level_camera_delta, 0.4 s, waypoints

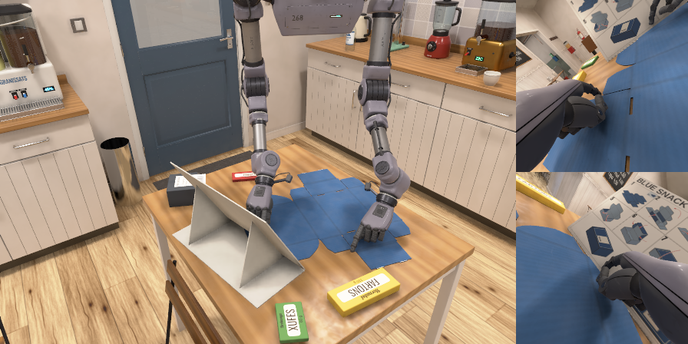R -13 801 987, -6 97 -23, -24 -24 -94, 0, tips 32 78 95, 26 110 121, 5 40 64, -11 37 59, -27 36 55. L 313 816 907, -11 98 -14, 63 18 76, 0, tips 32 -78 95, 27 -115 119, 5 -40 64, -11 -38 59, -27 -36 55. Base. Camera 810, -2 51 86, 100 4 0

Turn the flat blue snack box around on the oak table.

R500501500500500500500t500500500i500501500m500500500r500500500l500500500 L513502511501500499500t500500500i499511503m500501500r500500500l500500500 B500500500
